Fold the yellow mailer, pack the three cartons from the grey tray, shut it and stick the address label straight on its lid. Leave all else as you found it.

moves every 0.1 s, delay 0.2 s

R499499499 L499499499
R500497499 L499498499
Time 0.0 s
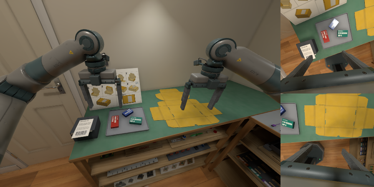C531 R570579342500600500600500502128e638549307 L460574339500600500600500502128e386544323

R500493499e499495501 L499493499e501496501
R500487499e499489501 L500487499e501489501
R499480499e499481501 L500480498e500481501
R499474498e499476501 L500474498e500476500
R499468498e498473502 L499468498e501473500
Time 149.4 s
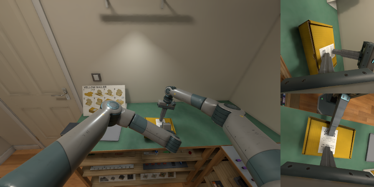C531 R543653390479596481402478501000e602581331 L542652373504556583503417556000e465580335

hold
hold
hold
L500481497
R500504499 L497461496498500500527
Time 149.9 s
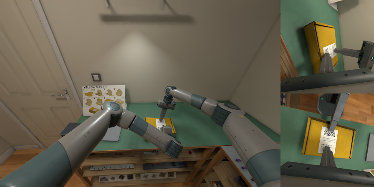C531 R543653391479596481402478501000e602581331 L542652370503556583503417556000e465581335

R500486499 L485451496
R502466498500500500527 L470457495499500500538e472460510
R513455495500500500500 L459465493e466463509
R526456490500500500540 L455467491500500500526e466460507
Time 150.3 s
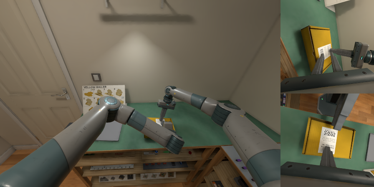C531 R543649390479596480402479501010e602579330 L538640368504558582503418557054e460571336

R538464486500500500526 L454469489
R542468486500500500526 L457472491e464469503
R541472488 L469481494
R536475489499500500504 L483490497
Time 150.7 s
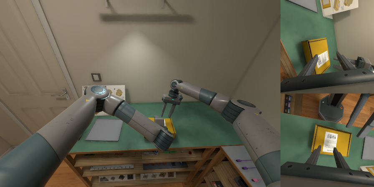C531 R555636387479596481402479501076e613573326 L524630365504557582503418557080e448559338

R526481492
R516487494 L498499499
R507494496
hold
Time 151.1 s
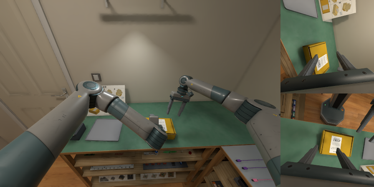C531 R565630384478596481402478502080e620569322 L519627364504558582503418558080e444556338

hold
hold
hold
hold
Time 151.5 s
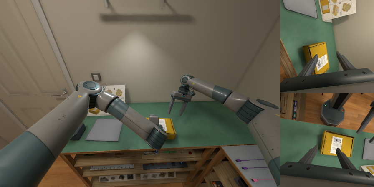C531 R565629384479596480402478502080e621569322 L519627365504558582503418558080e444556338

hold
hold
R497498499
hold
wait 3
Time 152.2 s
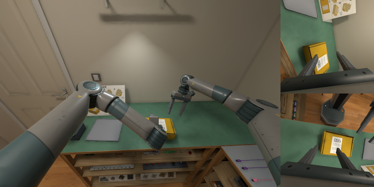C531 R565629384479596480402478502080e620569322 L519627365504558582503418558080e444556338

hold
hold
hold
hold
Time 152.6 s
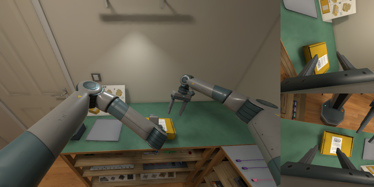C531 R565629384479596480402478502080e620569322 L519627365504558582503418558080e444556338

hold
hold
hold
hold
